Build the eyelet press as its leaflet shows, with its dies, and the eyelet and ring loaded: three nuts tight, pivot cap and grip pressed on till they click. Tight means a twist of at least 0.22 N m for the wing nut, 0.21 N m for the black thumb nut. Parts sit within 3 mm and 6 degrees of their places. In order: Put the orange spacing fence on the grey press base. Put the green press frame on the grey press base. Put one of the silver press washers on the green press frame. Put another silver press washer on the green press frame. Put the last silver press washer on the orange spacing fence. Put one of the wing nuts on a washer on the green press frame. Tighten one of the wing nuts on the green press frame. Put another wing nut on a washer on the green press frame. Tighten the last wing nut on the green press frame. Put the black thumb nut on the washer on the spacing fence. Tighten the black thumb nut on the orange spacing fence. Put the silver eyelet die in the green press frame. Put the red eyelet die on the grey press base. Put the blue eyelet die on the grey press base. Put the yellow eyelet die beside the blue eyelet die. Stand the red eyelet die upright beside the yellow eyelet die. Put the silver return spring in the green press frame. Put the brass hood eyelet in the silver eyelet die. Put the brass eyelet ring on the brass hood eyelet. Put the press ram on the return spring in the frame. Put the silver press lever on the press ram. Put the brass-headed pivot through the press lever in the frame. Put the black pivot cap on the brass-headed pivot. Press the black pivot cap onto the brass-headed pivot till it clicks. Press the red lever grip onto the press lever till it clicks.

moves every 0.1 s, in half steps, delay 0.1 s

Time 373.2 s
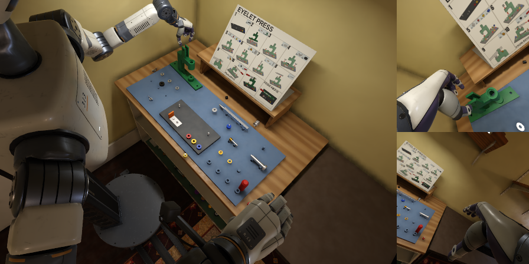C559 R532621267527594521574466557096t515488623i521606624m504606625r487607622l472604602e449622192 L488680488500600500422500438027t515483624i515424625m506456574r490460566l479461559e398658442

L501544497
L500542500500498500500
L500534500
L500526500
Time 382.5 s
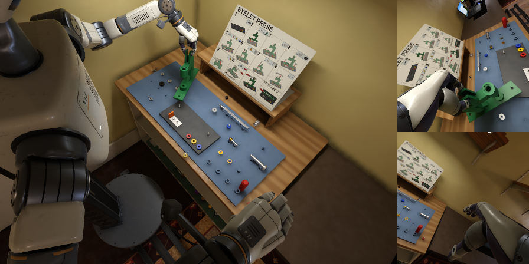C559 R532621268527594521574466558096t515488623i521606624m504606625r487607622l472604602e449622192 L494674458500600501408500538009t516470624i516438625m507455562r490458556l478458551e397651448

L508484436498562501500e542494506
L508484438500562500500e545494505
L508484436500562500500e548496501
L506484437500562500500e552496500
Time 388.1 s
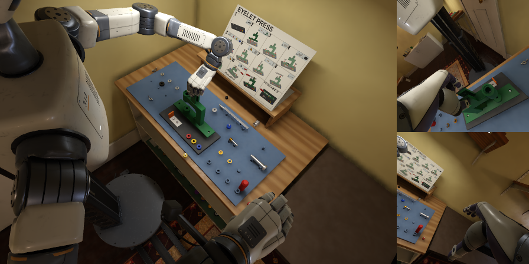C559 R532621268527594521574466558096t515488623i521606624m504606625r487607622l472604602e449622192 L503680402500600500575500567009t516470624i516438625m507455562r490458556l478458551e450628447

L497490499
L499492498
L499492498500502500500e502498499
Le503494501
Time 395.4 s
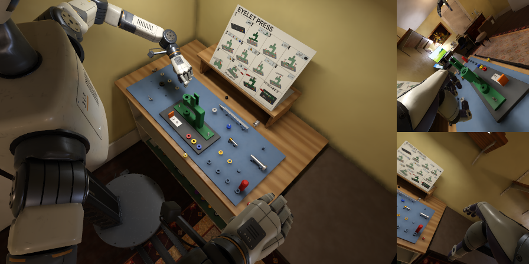C559 R532621267527594521574466557096t515488623i521606624m504606625r487607622l472604602e449622192 L489702434526593475458535584019t517477606i517429608m506457574r490460566l478461559e398627461

Le486532487
Le481542482
Le482544479
Le484546477
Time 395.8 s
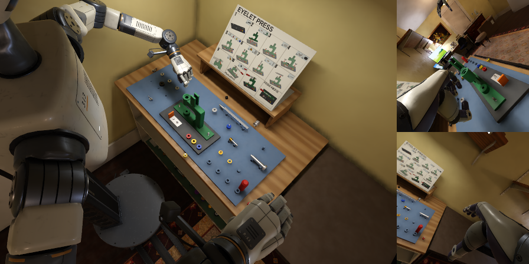C559 R532621268527594521574466558096t515488623i521606624m504606625r487607622l472604602e449622192 L489702434526593475458535584020t517477606i517428608m506457575r490460566l478461560e396632459

Le486550473
Le489554468
Le491558463
Le494560459
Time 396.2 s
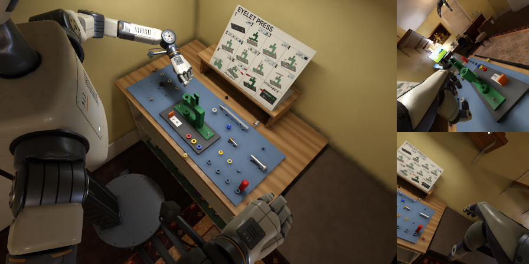C559 R532621268527594521574466557096t515488623i521606624m504606625r487607622l472604602e449622192 L489702434526593475458535584020t517477606i517428608m506457575r490460566l478461560e393642454

Le498562455
Le505562450
Le510562446
Le517562443
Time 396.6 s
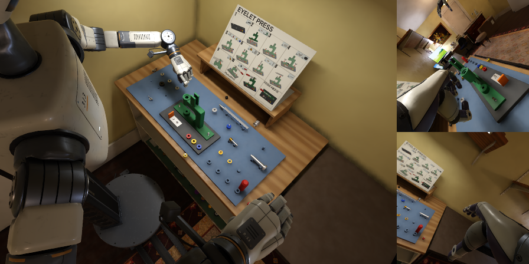C559 R532621268527594521574466557096t515488623i521606624m504606625r487607622l472604602e449622192 L489702434526593474458535584020t517477606i517428608m506457575r490460566l478461560e393654445

Le522560439
Le529558435
Le533550440
hold
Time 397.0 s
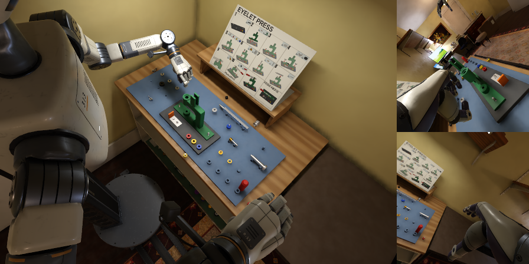C559 R532621268527594521574466558096t515488623i521606624m504606625r487607622l472604602e449622192 L489702434527593474458535584020t517477606i517428608m506457575r490460566l478461560e397666433

Le511512485
hold
hold
hold
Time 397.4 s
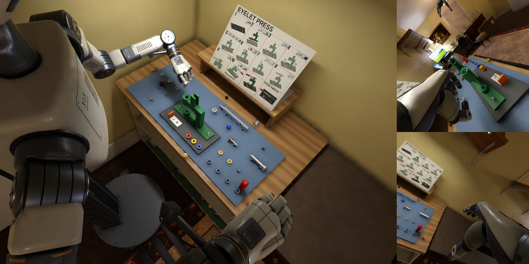C559 R532621267527594521574466558096t515488623i521606624m504606625r487607622l472604602e449622192 L489702434526593475458535584020t517477606i517428608m506457575r490460566l478461560e400670428

L493514514504472500500
L485528530507444501500
L476538541510426502500
L477536542512426503500
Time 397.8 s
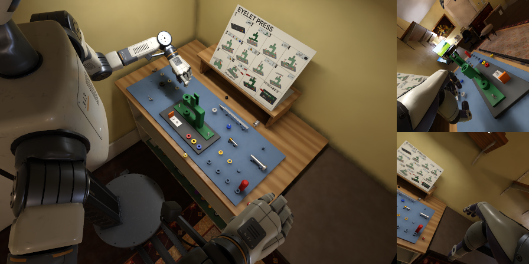C559 R532621268527594521574466558096t515488623i521606624m504606625r487607622l472604602e449622192 L488704436528594479449533579020t517477606i517428608m506457575r490460566l478461560e394672424

L480538541515426509500e449520431
L482542540514426513500e466520430
L485544541514428518500e484522433
L484546544513428521500e504524433
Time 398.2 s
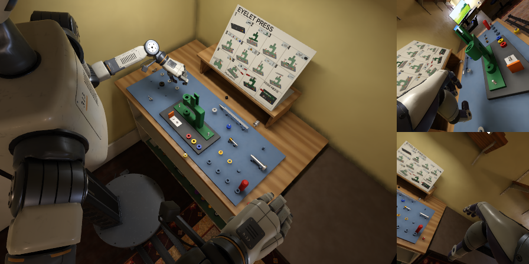C559 R532621268527594521574465557096t515488623i521606624m504606625r487607622l472604602e449622192 L484713446527596504412523542020t517477606i517428608m506457575r490460566l478461560e384676411

L485552547510430524500e526526434
L487556547508434525500
L490560539505444522500e540518461
L495554528504460516500e526508485
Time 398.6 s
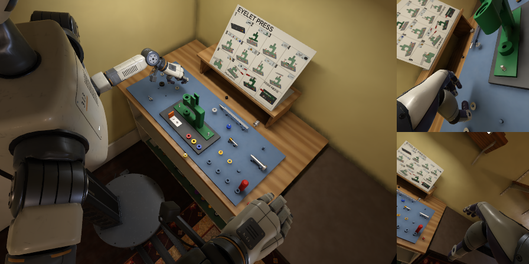C559 R532621267527594521574466557096t515488623i521606624m504606625r487607622l472604602e449622192 L479723455507598518400507498020t517477606i517428608m506457575r490460566l478461560e388680399

L498536516503478507500e512502497
hold
hold
L499500498501500502500
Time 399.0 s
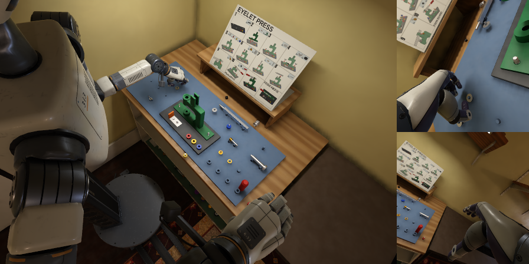C559 R532621268527594521574466558096t515488623i521606624m504606625r487607622l472604602e449622192 L479730459497598520402501479020t517477606i517428608m506457575r490460566l478461560e391681397

hold
L500500500
L499508503
L495520504
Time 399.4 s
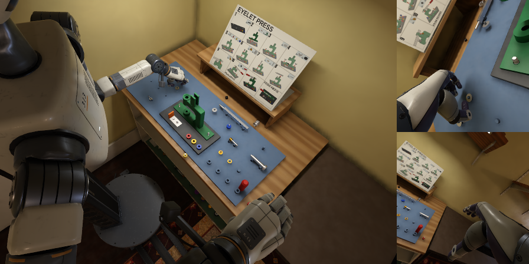C559 R532621267527594521574466558096t515488623i521606624m504606625r487607622l472604602e449622192 L478730459496598520402500479020t517477606i517428608m506457575r490460566l478461560e391681397

L496530506
L498532505
L498528505
L500524504
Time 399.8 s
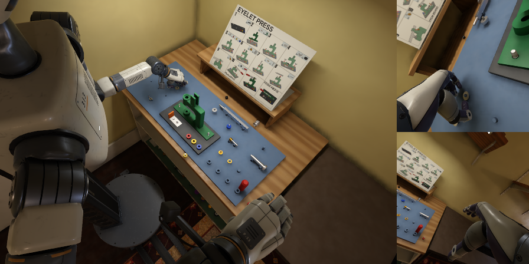C559 R532621268527594521574466558096t515488623i521606624m504606625r487607622l472604602e449622192 L478735460496598520402500479020t517477606i517428608m506457575r490460566l478461560e392681398

L500514504
hold
L500502500
hold
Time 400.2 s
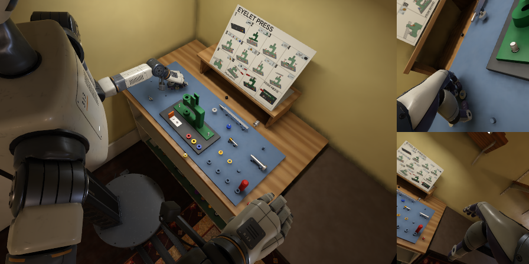C559 R532621268527594521574466558096t515488623i521606624m504606625r487607622l472604602e449622192 L478738461496598520402500479020t517477606i517428608m506457575r490460566l478461560e392681398

hold
Lt501495500i501505500
hold
Li501505500
Lt500498500i501505500
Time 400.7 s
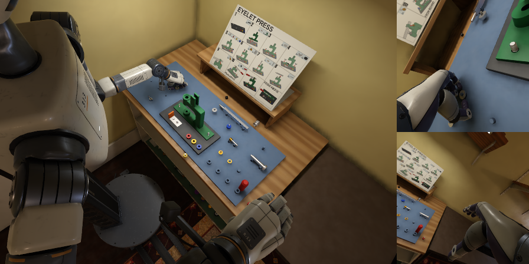C559 R532621268527594521574466558096t515488623i521606624m504606625r487607622l472604602e449622192 L478738461496598520402500479015t517474607i517432608m506457575r490460566l478461560e392681398

Li500505500
Lt500499500i500505500
Lt500497500i500505500
Lt500496500i500500499
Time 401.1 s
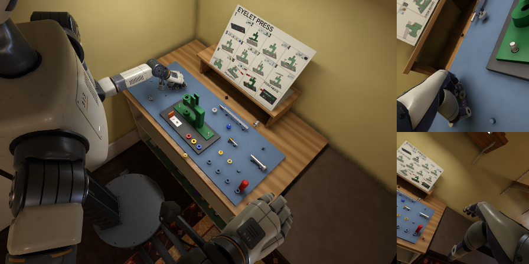C559 R532621268527594521574466558096t515488623i521606624m504606625r487607622l472604602e449622192 L478738461496598520402500479010t518472607i518437608m506457575r490460566l478461560e392681398

Lt500499499i501502498m500500499
Lt500497498i501504497m500500497r500499498l501500498
L500496500t500498498i501505498r500500497
L499476498t500497499m500500497l501500497
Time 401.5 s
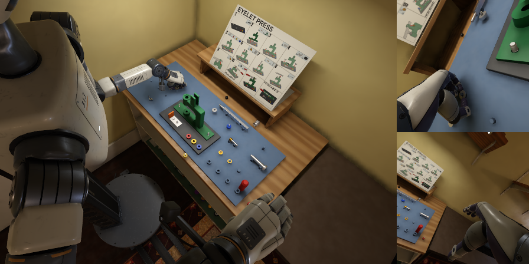C559 R532621267527594521574466558096t515488623i521606624m504606625r487607622l472604602e449622192 L478738461496598520402500479009t517471606i518438607m506457573r490460566l479461559e392681398

L503452497m500500497r500500497
L518422492i500504499m500500497r500500497l500500497
L538402486m500500497r500500497
L564396482e557506511
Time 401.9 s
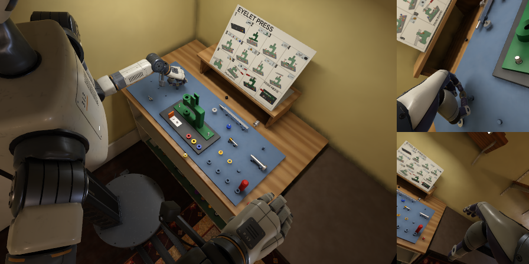C559 R532621268527594521574466558096t515488623i521606624m504606625r487607622l472604602e449622192 L479730460496598520402500479007t517470607i518439607m506457569r490460562l479461556e392681398

L586404477m500500497r500499498l500499498e577504517
L600422460499500503500e577496528
L601438442e574494521
L595456421m500499498r500499498l500499499e561494511
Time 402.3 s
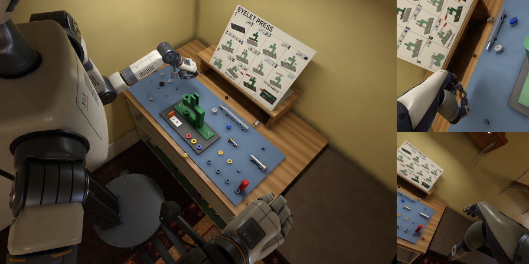C559 R532621267527594521574466557096t515488623i521606624m504606625r487607622l472604602e449622192 L497710454495598520402499479007t518469607i518439607m506457566r490459559l479460553e404682402

L587470404e551494509
L578482393e543494504
L574490388e544494501
L570494383499500498500e545492503
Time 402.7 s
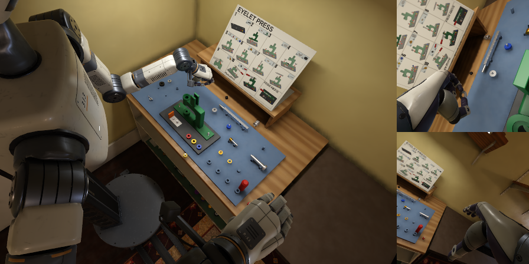C559 R532621267527594521574466558096t515488623i521606624m504606625r487607622l472604602e449622192 L514704435495598520402499479007t518469607i518439607m506456564r490458558l478459552e415680404

L565498381t501497498r499499500e548490506
L561504376e551488502
L554506377e556484509
L540512374e552484504
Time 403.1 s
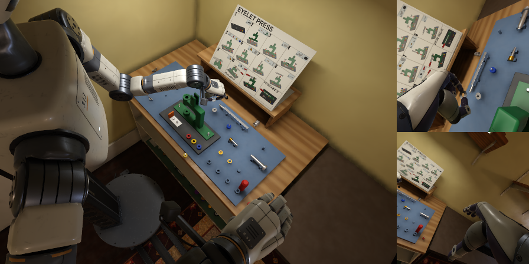C559 R532621268527594521574466558096t515488623i521606624m504606625r487607622l472604602e449622192 L527704411495598520402500479007t518469607i518439607m506456564r490458558l478459552e424679404

L521520376e543484508
L482540392e506496504
L447562421e466512497
L439580450e446520486
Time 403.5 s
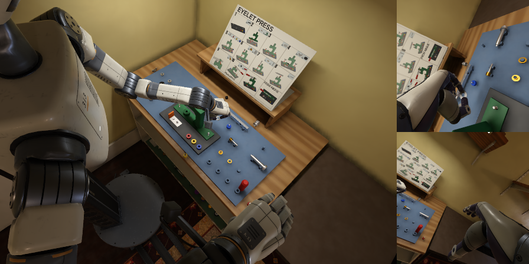C559 R532621267527594521574466558096t515488623i521606624m504606625r487607622l472604602e449622192 L528710389495598521402500479007t519469607i518439608m506456564r490458558l478459552e432676406

L453586472e453518485
L478574490
L492558497
L500532500
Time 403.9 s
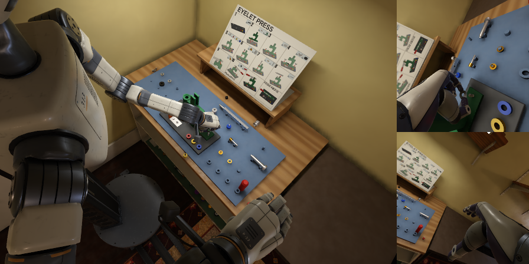C559 R532621268527594521574466557096t515488623i521606624m504606625r487607622l472604602e449622192 L520725383495598520402500479007t519469607i518439608m506456564r490458558l478459552e423679403

hold
hold
hold
hold
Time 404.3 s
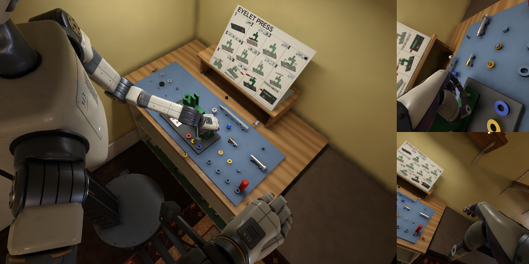C559 R532621267527594521574466557096t515488623i521606624m504606625r487607622l472604602e449622192 L520728383495598520402500479007t519469607i518439608m506456564r490458558l478459552e422680403

L503504501
L503508503t499497497i501503499
L503508501
L500506500
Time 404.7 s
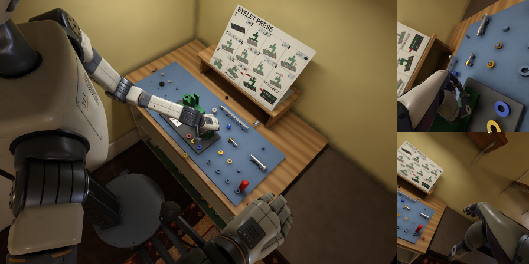C559 R532621268527594521574466558096t515488623i521606624m504606625r487607622l472604602e449622192 L521728384495598520402500479007t518469607i518439608m506456564r490458558l478459552e423680403

L500506500
L500508500
L500512500
L500514500
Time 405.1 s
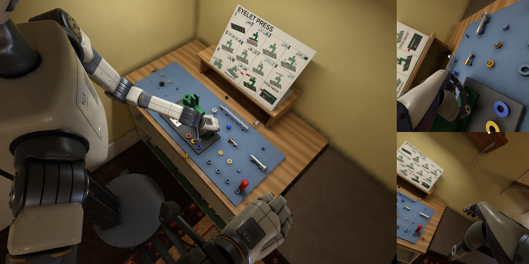C559 R532621268527594521574466558096t515488623i521606624m504606625r487607622l472604602e449622192 L521730384495598520402500479007t518469606i518438608m506456564r490458558l478459552e423680402

L500516500
L500514500
hold
hold
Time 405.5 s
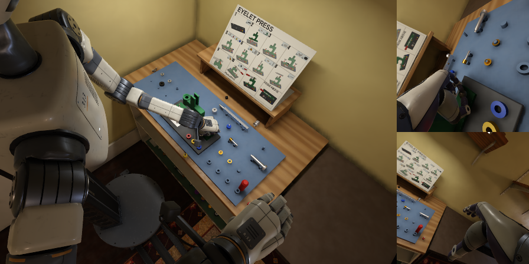C559 R532621268527594521574466558096t515488623i521606624m504606625r487607622l472604602e449622192 L521733384495598520402500479007t518469606i518438608m506456564r490458558l478459552e422680402

hold
Lt500499499i500503499
Li500501500
Lt500501500i500499500
L500498500t500503500i500497500
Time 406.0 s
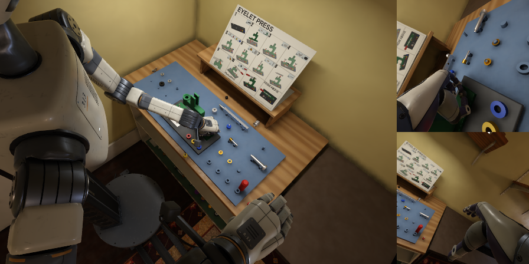C559 R532621268527594521574466558096t515488623i521606624m504606625r487607622l472604602e449622192 L521733384495598520402500479007t518469606i518438608m506456564r490458558l478459552e422680402

Lt500506500i500495500
Lt499509499i499491499m500501504r500502503l500502502
Lt499506500i499493500m500500506r500502504l501502503
Lm500500506r501503504l501502503
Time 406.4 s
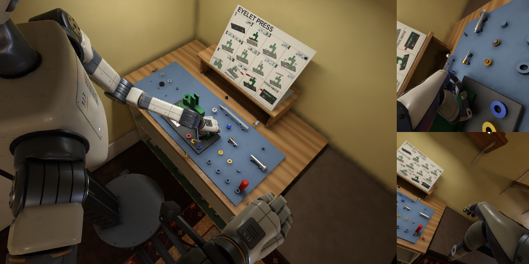C559 R532621268527594521574466558096t515488623i521606624m504606625r487607622l472604602e449622192 L521733384495598520402500479018t518476606i518430608m506456566r490459559l478460554e422680402

L500498500i499499500m500500506r501502503l501500505
L501488497r500500502l500499503
L502472495m500500503r500500502l500500503
L508452492499498503500
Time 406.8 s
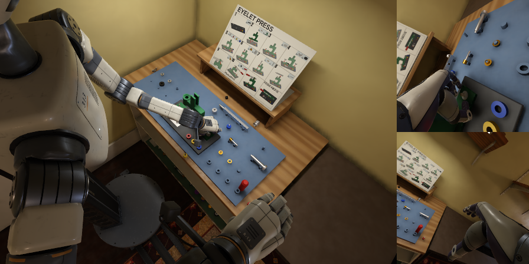C559 R532621268527594521574466558096t515488623i521606624m504606625r487607622l472604602e449622192 L521731383495598520402500479020t517478606i517428608m506457573r490461563l479461558e422680402

L517438495498498505500r500500502e531490506
L546438511493498509500e567472526
L568450536491496515500e588462532
L556474576488494518500r500499501e567462539
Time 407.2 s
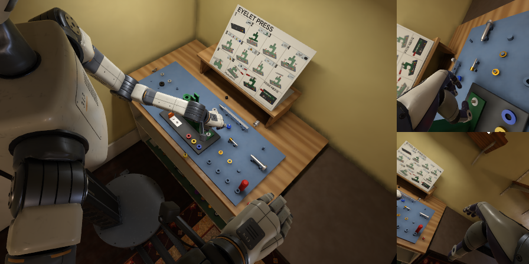C559 R532621267527594521574465557096t515488623i521606624m504606625r487607622l472604602e449622192 L526720384491598517403495478021t517478606i517428608m506456574r490461565l479461559e428678404

L523494605486494519500
L484504622486494517500
L461502623485492515500
L446502619483492512500
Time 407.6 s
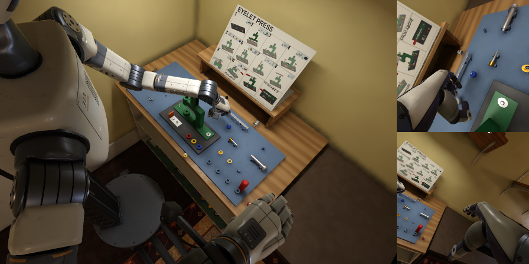C559 R532621267527594521574466558096t515488623i521606624m504606625r487607622l472604602e449622192 L529718404478597508405481475021t517478606i517428608m506456574r490460566l479461559e436671413

L443500616482492510500
L440500615482492508500
L436502614481492506500
L432502611481490502500
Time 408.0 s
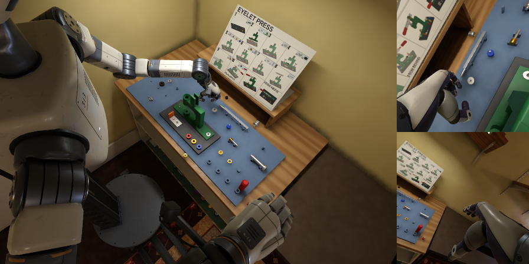C559 R532621267527594521574466557096t515488623i521606624m504606625r487607622l472604602e449622192 L517719426472596494408472472021t517478606i517428608m506456574r490460566l479461559e426669425

L432500607484490498500
L455498569490494498500
L483500527496498500500
hold
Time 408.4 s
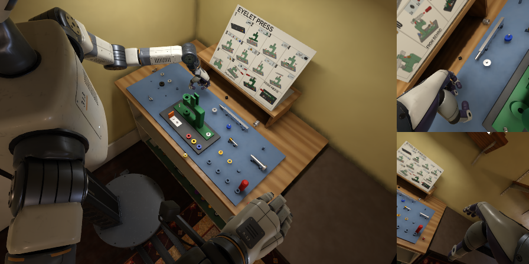C559 R532620268527594521574465558096t515488623i521606624m504606625r487607622l472604602e449622192 L506718443474595484409470471021t517478606i517428608m506456574r490460566l479461559e415665434

L502500499
hold
hold
L500500500e505518476
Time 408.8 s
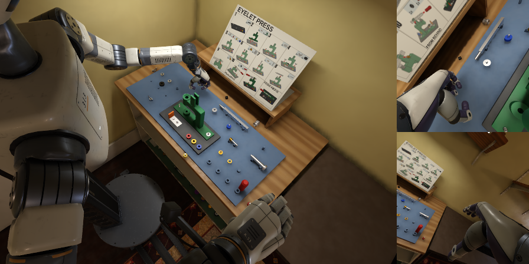C559 R532621267527594521574466557096t515488623i521606624m504606625r487607622l472604602e449622192 L506719443473595484409469471021t517478606i517428608m506456574r490460566l479461559e415665434

Le510532457
Le513538444
Le513528453
L500500500
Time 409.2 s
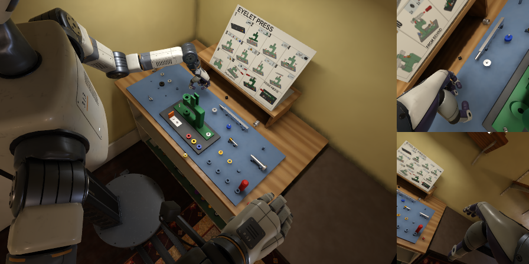C559 R532621267527594521574466558096t515488623i521606624m504606625r487607622l472604602e449622192 L506719443473595483409469471021t517478606i517428608m506456574r490460566l479461559e416670427

hold
hold
hold
hold
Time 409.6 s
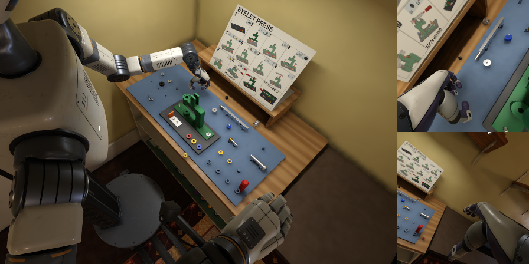C559 R532621268527594521574466558096t515488623i521606624m504606625r487607622l472604602e449622192 L506719443473595484409469471021t517478606i517428608m506456574r490460566l479461559e417671424

L496500506
L472500540496496495500
L443500581491492493500
L423500605491490489500
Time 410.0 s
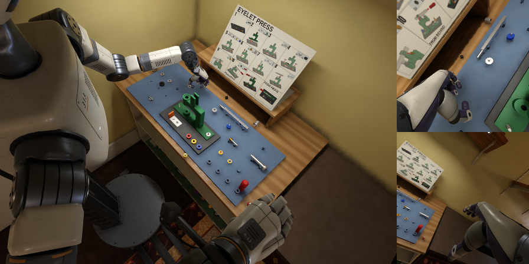C559 R532621267527594521574466557096t515488623i521606624m504606625r487607622l472604602e449622192 L505719445474595483409470470021t517478606i517428608m506456574r490460566l479461559e416671425

L419498606492488486500e432488524
L417498601495490483500e428490515
L413498598497490482500
L408498591501490482500
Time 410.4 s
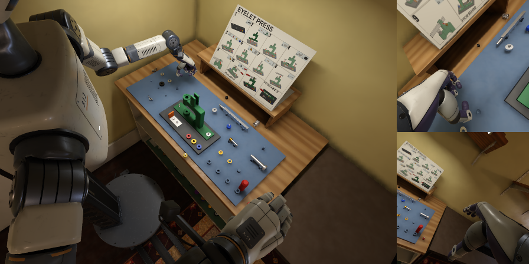C559 R532621268527594521574466558096t515488623i521606624m504606625r487607622l472604602e449622192 L487718467486596476409478465021t517478606i517428608m506456574r490460566l479461559e402669430

L402498585503490481500
L394500573505490481500
L389506560506492482500
L399528543507492486500
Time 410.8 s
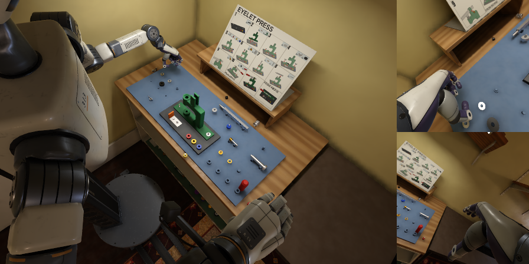C559 R532621268527594521574465557096t515488623i521606624m504606625r487607622l472604602e449622192 L468718483501597477410491458021t517478606i517428608m506456574r490460566l479461559e387666431

L415550530506494489500
L449562513505496491500
L478556500504498494500
L497536497
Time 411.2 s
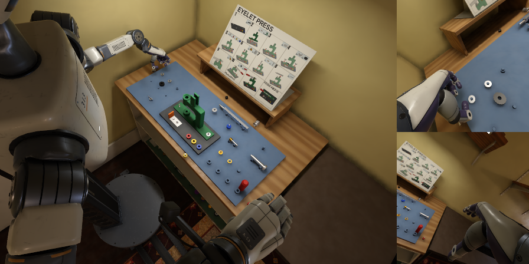C559 R532621267527594521574465557096t515488623i521606624m504606625r487607622l472604602e449622192 L454726488508598481411499455021t517478606i517428608m506456574r490460566l479461559e378667425

hold
hold
L499500498
hold
L501508497
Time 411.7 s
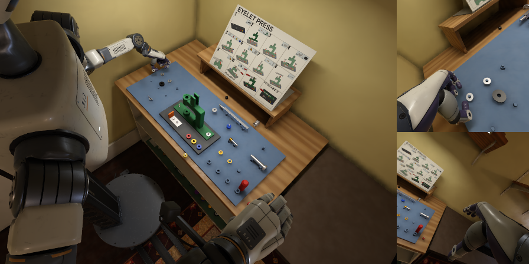C559 R532621267527594521574466557096t515488623i521606624m504606625r487607622l472604602e449622192 L453730488509598482411500455021t517478606i517428608m506456574r490460566l479461559e379668424

L503520497
L504530494
L503532492499498498500
L503528492
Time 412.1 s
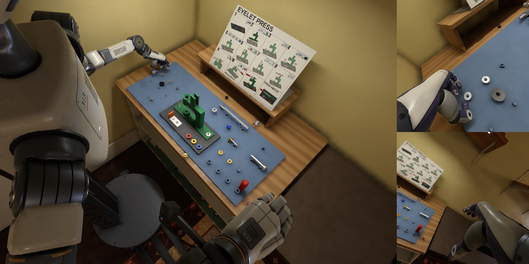C559 R532621268527594521574466558096t515488623i521606624m504606625r487607622l472604602e449622192 L454734487509598482411500455021t517478606i517428608m506456574r490460566l479461559e380669423

L502524495
L501514497
hold
hold
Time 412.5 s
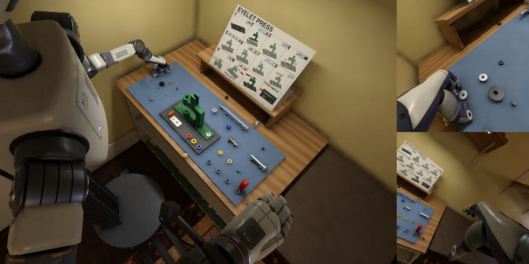C559 R532621267527594521574466558096t515488623i521606624m504606625r487607622l472604602e449622192 L454738486510598481411500454021t517478606i517428608m506456574r490460566l479461559e382670422

hold
Lt500495500i500505500
hold
Li501505500
Li500505500
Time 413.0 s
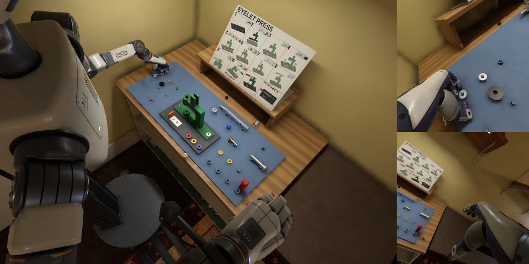C559 R532621268527594521574466558096t515488623i521606624m504606625r487607622l472604602e449622192 L454738486510598482411500454016t517475606i517432608m506456574r490460566l479461559e382670422

Lt500499500i500505500
Lt500498500i500505500
Lt501497500i501505500
Lt500496500i500500499
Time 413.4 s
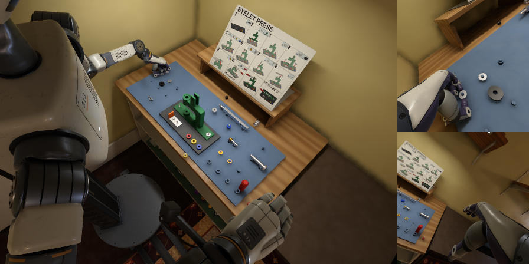C559 R532621268527594521574466558096t515488623i521606624m504606625r487607622l472604602e449622192 L454738486510598482411501454011t517472606i518437608m506456574r490460566l479461559e382670422

Lt500499500i500501499
L500502500t500499499i501503498m500500499r500500499
L500498500t500498498i501506498m500500497r500500497l501500498
L502478499
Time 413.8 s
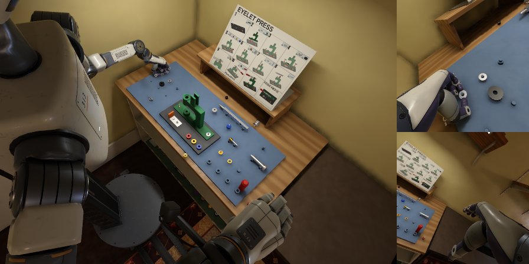C559 R532621267527594521574466557096t515488623i521606624m504606625r487607622l472604602e449622192 L454738486510598482411500454009t517470607i518437608m506456574r490460566l479461559e382670422

L502454495t500497499m500500497r500500497l501500497
L512434473m500500497r500500497
L524424444m500500497l500500497e468502475
L539432412m500500497r500500497
